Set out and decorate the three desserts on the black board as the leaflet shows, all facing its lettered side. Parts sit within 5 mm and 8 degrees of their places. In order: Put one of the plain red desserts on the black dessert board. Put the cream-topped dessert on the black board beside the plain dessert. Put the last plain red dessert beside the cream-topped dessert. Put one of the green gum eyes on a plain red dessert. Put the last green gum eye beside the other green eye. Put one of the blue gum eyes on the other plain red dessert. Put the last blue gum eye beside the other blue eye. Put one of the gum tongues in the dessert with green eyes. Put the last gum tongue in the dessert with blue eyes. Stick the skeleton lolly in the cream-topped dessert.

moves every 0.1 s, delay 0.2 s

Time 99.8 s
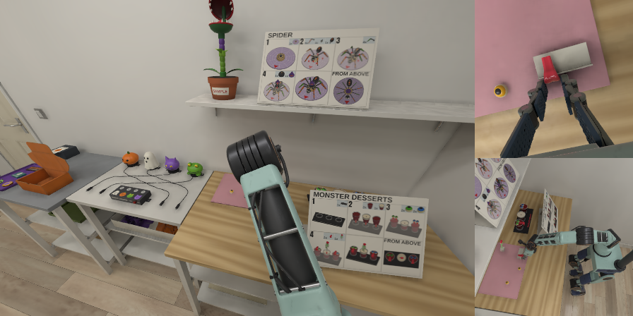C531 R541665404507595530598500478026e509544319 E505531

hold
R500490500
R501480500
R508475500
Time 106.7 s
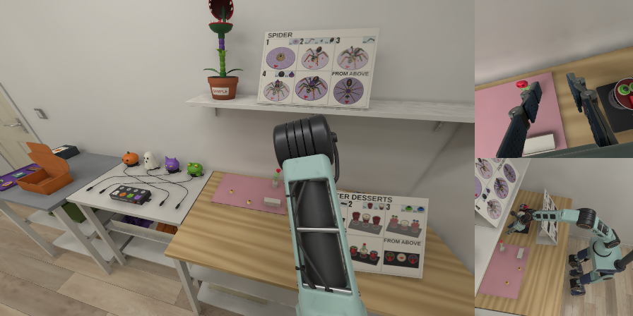C531 R570625434514575565598500478048e527536317 E505531

R473507517503500499500
R484511513
R495512508e504506506
R500507503e507502503
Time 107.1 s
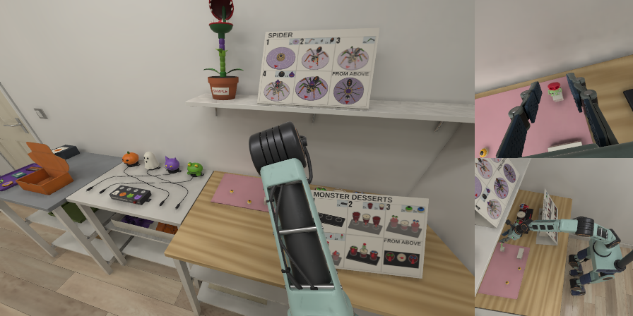C531 R559628441515572567598499478048e519541319 E505531

Re504500501
hold
R501500500
hold
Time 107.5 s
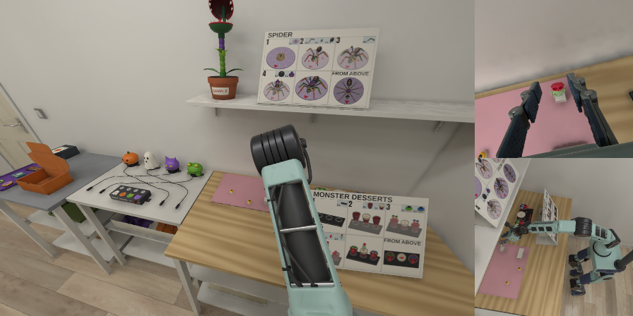C531 R559629442515572567598500478048e521541320 E505531

hold
R501504504
R503508507501500500500
R503513507
